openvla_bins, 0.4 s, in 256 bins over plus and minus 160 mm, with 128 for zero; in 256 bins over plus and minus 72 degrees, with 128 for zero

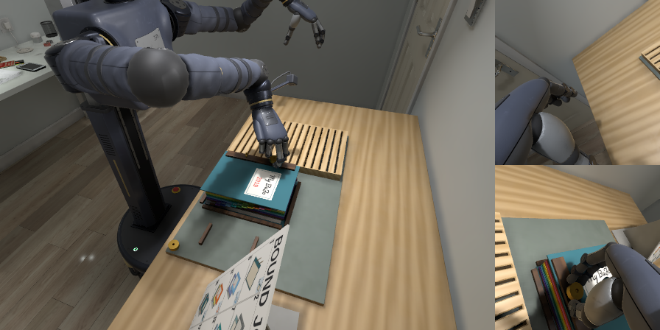R 75 -20 759, 3 76 65, 38 59 -71, 21, tips 7 29 123, 25 61 125, 6 67 126, -10 43 56, -22 42 51. L 196 -433 998, 2 76 65, -96 -18 23, 96, tips 15 12 123, 21 -106 124, 4 -106 125, -12 -107 122, -28 -104 102. Base. Camera 578, -2 -76 -65

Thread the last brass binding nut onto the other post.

128 128 128 128 110 113 94 133 124 129 127 135 128 128 131 128 128 126 133 128 126 132 128 128 128 128 128 128 255 128 128 128 128 128 128 128 128 128 128 128 128 128 128 128 128 128 128
